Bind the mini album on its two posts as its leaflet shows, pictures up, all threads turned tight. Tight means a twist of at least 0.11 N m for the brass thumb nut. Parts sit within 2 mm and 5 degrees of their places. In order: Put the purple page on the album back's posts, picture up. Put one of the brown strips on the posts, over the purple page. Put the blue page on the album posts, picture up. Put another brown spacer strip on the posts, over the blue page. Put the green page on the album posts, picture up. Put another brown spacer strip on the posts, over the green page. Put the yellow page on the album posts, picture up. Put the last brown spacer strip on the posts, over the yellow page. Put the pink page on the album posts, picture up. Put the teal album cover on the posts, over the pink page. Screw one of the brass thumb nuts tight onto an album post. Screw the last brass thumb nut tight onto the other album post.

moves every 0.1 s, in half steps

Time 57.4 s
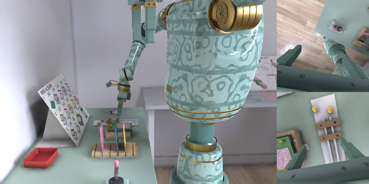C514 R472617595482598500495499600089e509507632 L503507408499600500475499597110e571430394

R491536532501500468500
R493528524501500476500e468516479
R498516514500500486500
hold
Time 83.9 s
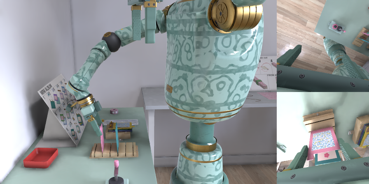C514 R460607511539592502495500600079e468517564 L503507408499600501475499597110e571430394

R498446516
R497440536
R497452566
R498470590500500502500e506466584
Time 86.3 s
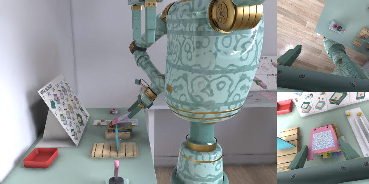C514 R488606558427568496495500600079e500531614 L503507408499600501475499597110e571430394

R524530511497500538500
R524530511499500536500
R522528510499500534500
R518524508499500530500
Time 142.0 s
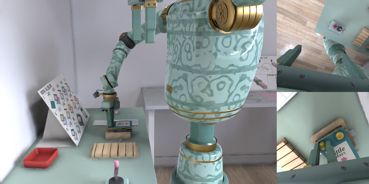C514 R466618553500600500541500591017e485519608 L503507408499600501475499597110e571430394

R500502502500612500500
R500502502498610500500
R500502502498610500500
R500502502500612500500
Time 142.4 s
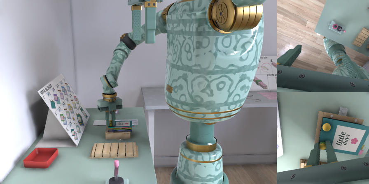C514 R465618553500600500594500535017e486521608 L503507408499600501475499597110e571430394

R500502502500612500500
R500502502500612500500
R500502502498612500500e504504502
R500502502498612500500
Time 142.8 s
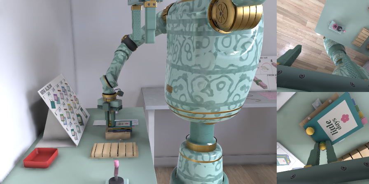C514 R465618553500600500590500456017e488522609 L503507408499600501475499597110e571430394

R500502502500612500500
R500502502500612498500
R500502502498612500500
R500502502498612500500
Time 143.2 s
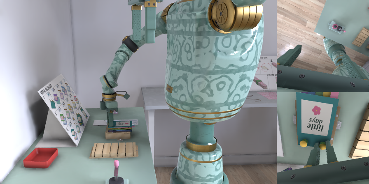C514 R465618553500600500530500405017e489524610 L503507408499600501475499597110e571430394

R500500502498610500500
R500500502500612500500e504504502
R502500502500612500500
R502500502498610500500
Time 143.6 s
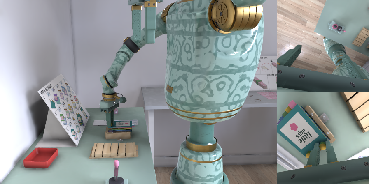C514 R465618554500600500452500413017e490525610 L503507408499600501475499597110e571430394

R502500502498610500500
R502502500498602500500
R500502500500566500500
hold
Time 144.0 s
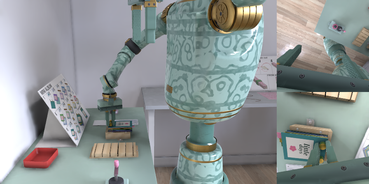C514 R465618554500600500407500462017e492527610 L503507408499600500475499597110e571430394

hold
hold
R500500500500500500510
R500500500500500500508
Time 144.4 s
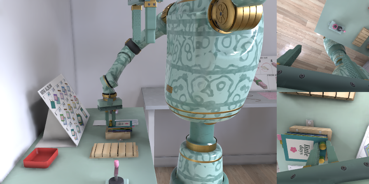C514 R465618554500600500407500464027e492527610 L503507408499600500475499597110e571430394

hold
R500500500
R500500500500474500500
R500500500500430500500e492490498
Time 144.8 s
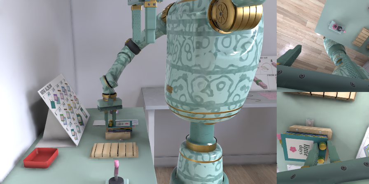C514 R465618554500600500409500458025e492527610 L503507408499600501475499597110e571430394

R500498500500398500500
R500498500500386500500
R500498500500386500500
R500498500500386500500
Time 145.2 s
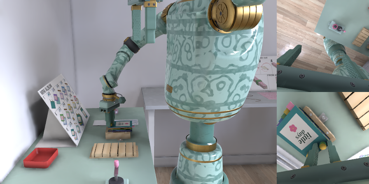C514 R465618554500600500465500406025e490525610 L503507408499600500475499597110e571430394

R502498500502386500500
R500498498502386500500
R500500498500386500500e488490496
R502500500500386500500
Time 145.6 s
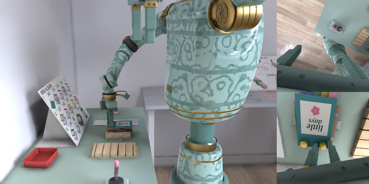C514 R465618553500600500546500411025e489523609 L503507408499600501475499597110e571430394

R502498500500386500500
R500498500500386500500
R500498500500386500500
R502500500502386502500
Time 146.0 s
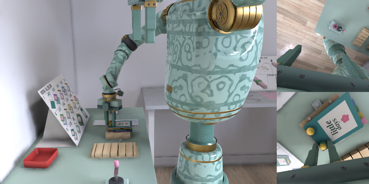C514 R465618554500600500597499475025e487522609 L503507408499600500475499597110e571430395

R502498500502386502500
R502498500500386500500e490488496
R500498500500386500500
R500500500500386500500
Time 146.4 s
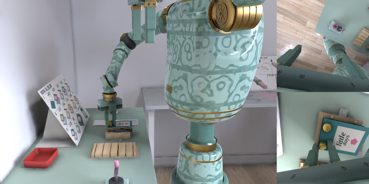C514 R465618554500600500584500555025e486520608 L503507408499600500475499597110e571430394

R502500500502384500500
R500498500502384500500
R500498500500386500500
R500498500500388500500
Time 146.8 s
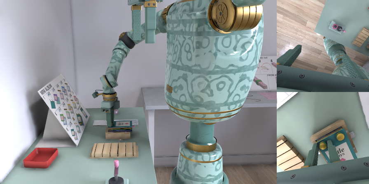C514 R465618553500600500515500599025e484519608 L503507408499600500475499597110e571430394

R500498502500386500500e490488496
R500500500500386500500
R500498500500386502500
R502498500500386502500
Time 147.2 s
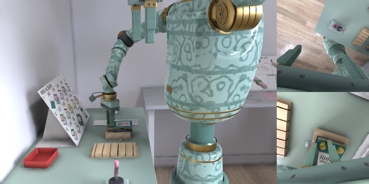C514 R465618554500600500437500577025e483517607 L503507408499600501475499597110e571430395

R500498500500386500500
R500500500502386500500
R500498500500410500500
R502500500500454500500
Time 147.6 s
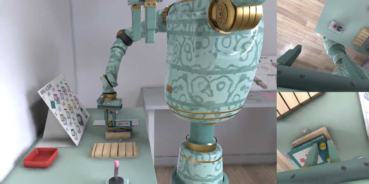C514 R465617554500600500401500517025e482515606 L503507408499600500475499597110e571430395

hold
hold
R500498500500502500475
hold
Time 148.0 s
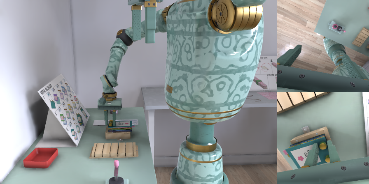C514 R465617554500600500400500506017e482515606 L503507408499600500475499597110e571430395

hold
hold
R500500500500524500500e498496498
R500500500500568500500
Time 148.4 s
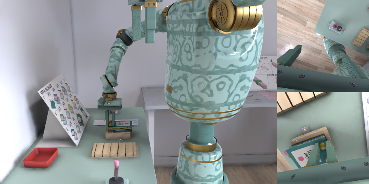C514 R465617554500600500401500512017e481515606 L503507408499600500475499597110e571430394

R500500500500602500500
R500500500498614500500
R500500500498614500500
R500500500498614500500
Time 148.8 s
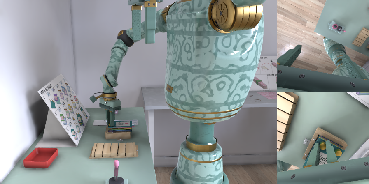C514 R465617554500600500438500579017e483517607 L503507408499600501475499597110e571430394

R500500500500614500500
R500500500500616500500
R500500500498616500500e504504502
R500500500498614500500
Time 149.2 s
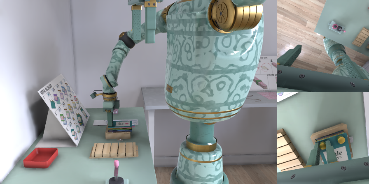C514 R465617553500600500518500598017e484518608 L503507408499600501475499597110e571430394

R500500500498614500500
R500500500498614500500
R500500500498614500500
R500500500498614500500
